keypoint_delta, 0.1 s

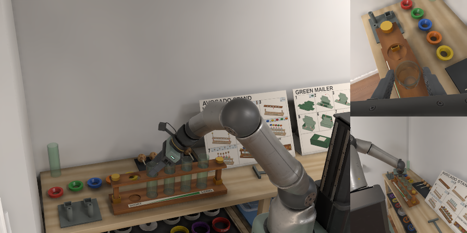R -53 840 1254, -66 76 1, 2 0 100, 52. Base. Camera 985, 1 45 89, 100 -3 0

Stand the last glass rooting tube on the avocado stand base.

R501497500500500499500500499 B500500500
